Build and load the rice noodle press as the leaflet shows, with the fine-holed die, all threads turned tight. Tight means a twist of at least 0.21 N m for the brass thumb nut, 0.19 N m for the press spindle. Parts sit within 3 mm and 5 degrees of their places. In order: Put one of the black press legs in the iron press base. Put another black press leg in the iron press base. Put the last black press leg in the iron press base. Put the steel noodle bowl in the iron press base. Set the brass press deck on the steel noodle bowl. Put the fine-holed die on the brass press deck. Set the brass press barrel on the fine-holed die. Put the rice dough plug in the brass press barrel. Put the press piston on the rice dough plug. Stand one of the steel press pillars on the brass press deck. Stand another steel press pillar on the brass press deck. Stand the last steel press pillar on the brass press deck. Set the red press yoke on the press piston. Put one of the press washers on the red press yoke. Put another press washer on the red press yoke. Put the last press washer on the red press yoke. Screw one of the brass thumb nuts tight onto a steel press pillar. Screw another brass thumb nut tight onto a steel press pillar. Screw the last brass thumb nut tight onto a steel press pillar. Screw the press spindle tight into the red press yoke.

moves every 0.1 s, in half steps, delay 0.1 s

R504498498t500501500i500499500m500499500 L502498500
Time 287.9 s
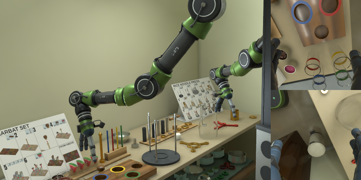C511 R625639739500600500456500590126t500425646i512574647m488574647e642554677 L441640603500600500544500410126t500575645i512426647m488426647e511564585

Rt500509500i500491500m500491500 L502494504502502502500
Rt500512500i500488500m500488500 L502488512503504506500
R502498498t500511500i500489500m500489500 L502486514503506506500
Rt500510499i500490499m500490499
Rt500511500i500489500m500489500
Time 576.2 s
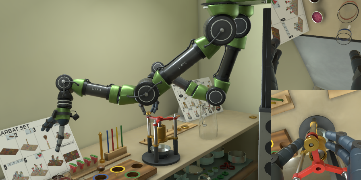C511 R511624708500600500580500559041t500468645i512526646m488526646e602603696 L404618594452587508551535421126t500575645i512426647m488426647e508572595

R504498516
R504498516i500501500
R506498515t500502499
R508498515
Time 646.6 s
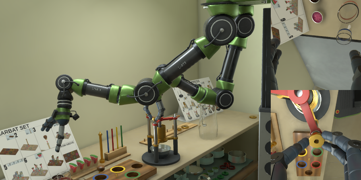C511 R517622669503600498583497444022t500480645i512519646m488518646e605604681 L404618594452587508551535421126t500575645i512426647m488426647e508572595

R504512501
R502512502
R502514502
R502512500
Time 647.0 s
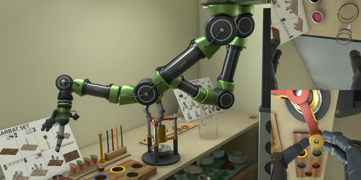C511 R517624669503600498583497444022t500480645i512519646m488518646e606604682 L404618594451587508551535421126t500575645i512426647m488426647e508572595

R502498502t500505498i500495498m500495498
Ri500494498m500494498
hold
hold
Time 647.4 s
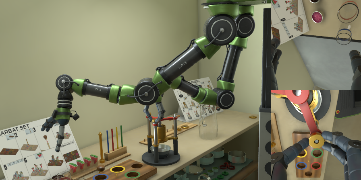C511 R517624669503600498583496445022t500480645i512519646m488518646e606604682 L404618594452587508551535421126t500575645i512426647m488426647e508572595

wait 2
R504498499t500504499i500496499m500496499
R506498497500500502500t500501500i500499500m500499500
R512498496502500504500t500499500i500501500m500501500
R515498494503500506500t500498500i500502500m500502500
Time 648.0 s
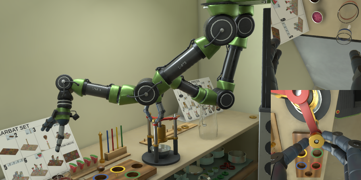C511 R517624669503600498583497444022t500479645i512519646m488518646e606604682 L404618594452587508551535421126t500575645i512426647m488426647e508572595

R520498495503500506500t500497500i500504500m500504500
R520498499t500497499i500505500m500505500
R521500503t500495499i500507500m500509500
R521500505t500496499i500506500
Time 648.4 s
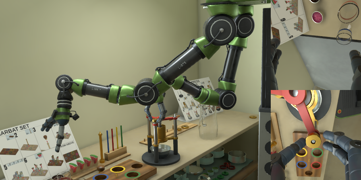C511 R518624668499600499583500445033t500472646i512523646m488521646e609605682 L404618594452587508551535421126t500575645i512426647m488426647e508572595

R519500506
R519498506t500499500
R519500506t500501500
R519500506t500502500m500501500
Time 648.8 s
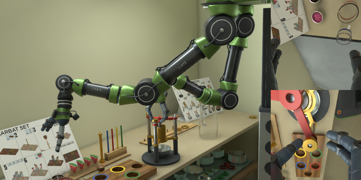C511 R521624669499600500583500445045t500467645i512528646m488528646e611605683 L404618594452587507551535421126t500575645i512426647m488426647e508572595

R519500504
R518498500t500503500
R518498498t500504500
R518498496t500505500
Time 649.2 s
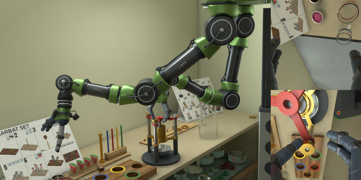C511 R523624670499600500583500444046t500466645i512528646m488529646e613605683 L404618594452587508551535421126t500575645i512426647m488426647e508572595

R517500494t500506500
R517500492t500507499
R517500490t500507499
R517498488t500507499
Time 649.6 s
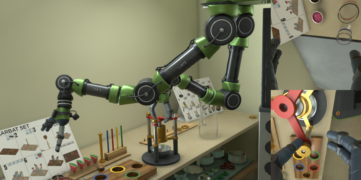C511 R526624670500600500583500444045t500466646i512528646m488529646e615606684 L404618594452587507551535421126t500575645i512426647m488426647e508572595

R514498486t500507499
R510498487t500503500
R508500485
R506500485t500501500
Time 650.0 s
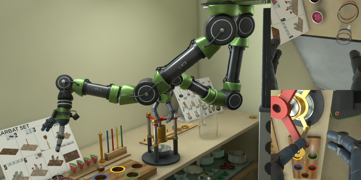C511 R528624668500600500583500444040t500472645i512528646m488529646e616606684 L404617594451587507551535421126t500575645i512426647m488426647e508572595

R506500483t500499500
R506500483
R504500483t500497500
R500500484
